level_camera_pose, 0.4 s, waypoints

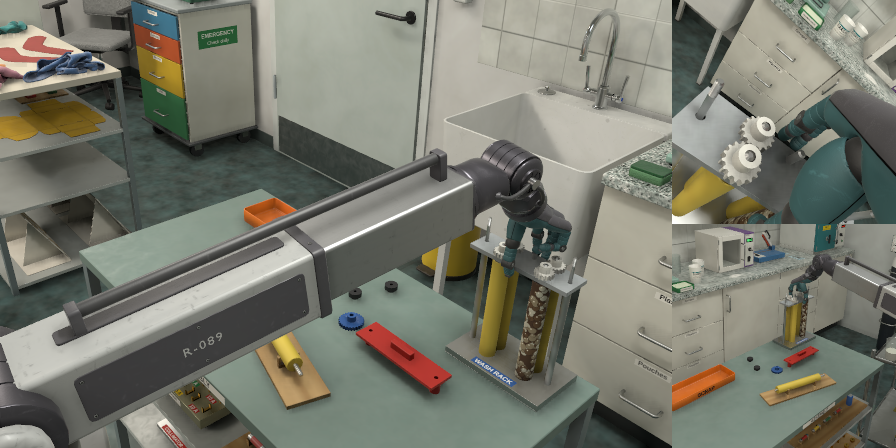R 325 591 941, 0 100 0, 77 0 64, 72, tips 15 4 122, 23 91 123, 7 91 122, -9 31 79, -19 32 71. Base. Camera 818, 1 49 87, 100 -2 0
R581648485500600500577500564072t500500500i500500500m500500500r500500500l500500500 B500500500

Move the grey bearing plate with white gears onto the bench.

R581649485i500501499
